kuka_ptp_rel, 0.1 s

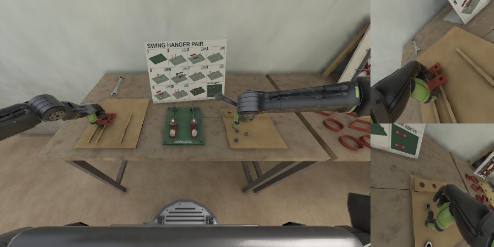R joints 112 45 -126 120 58 -79 115, 472 -240 20, -1 0 -100, 82 -58 -1, 15, tips 17 25 106, 17 68 107, 7 43 75, -10 40 66, -22 39 59. L joints 109 80 -120 109 64 -45 41, 484 396 16, 3 0 -100, -100 0 -3, 21, tips 15 -21 125, 15 -72 125, 6 -43 74, -10 -40 66, -21 -39 60. Torso joints 329. Base. Head 0 50. Camera 99 1 463, 64 0 -77, 0 -100 0

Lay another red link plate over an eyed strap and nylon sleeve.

R: PTP_REL {A1 -0.03, A2 -0.04, A3 0.01, A4 -0.09, A5 0.02, A6 0.03, A7 -0.04}
R: GRIP(15.2)
L: PTP_REL {A1 -0.14, A2 -0.10, A3 -0.04, A4 -0.26, A5 0.06, A6 0.22, A7 -0.10}
L: GRIP(20.9)
